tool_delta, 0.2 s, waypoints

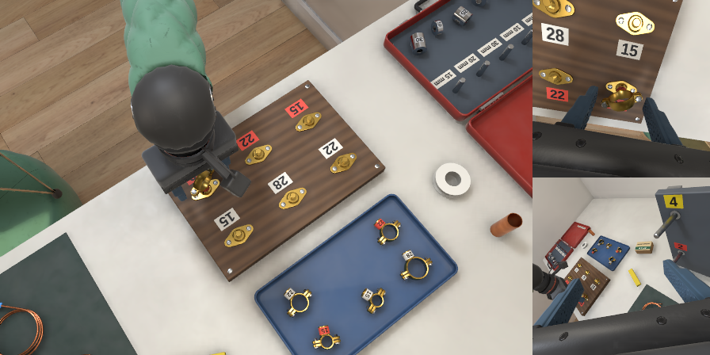R -267 417 -65, 86 49 9, -8 31 -95, 110. L -99 646 249, 0 100 0, -83 0 -56, 63. Camera 708, -1 93 36, 100 1 0

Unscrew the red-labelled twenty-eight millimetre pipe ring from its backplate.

R500500500500500500500 L501500500500500558500
